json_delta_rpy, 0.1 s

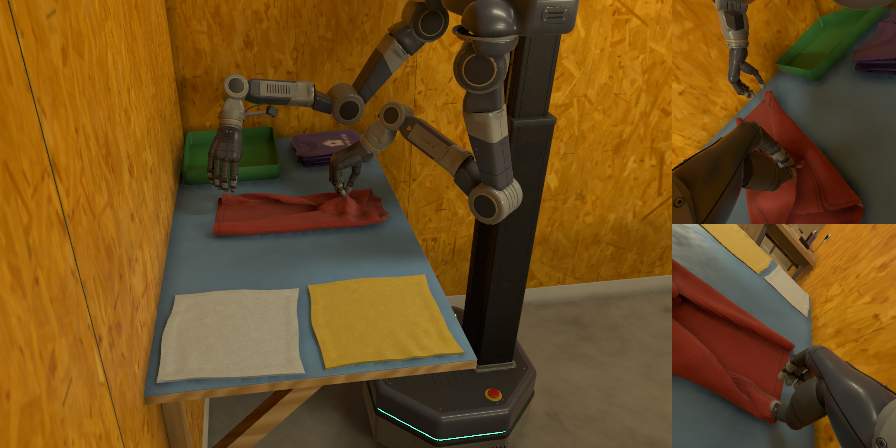R 608 -50 867, 9 0 -100, 18 98 2, 30, tips 15 24 124, 21 69 125, 4 70 125, -12 70 122, -28 72 109. L 326 -6 851, 6 -1 -100, -97 22 -6, 0, tips 16 -38 126, 20 -52 126, 8 -50 127, -13 -47 122, -27 -49 110. Base. Camera 552 1389 1564, -13 -86 -50, -99 15 -1

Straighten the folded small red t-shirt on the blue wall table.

{"right": {"position": {"x": 0.9, "y": 0.0, "z": -4.6}, "rotation": {"roll": 0.1, "pitch": 0.5, "yaw": 0.5}}, "left": {"position": {"x": 0.4, "y": -1.1, "z": -2.4}, "rotation": {"roll": 0.1, "pitch": 0.5, "yaw": 0.5}}}
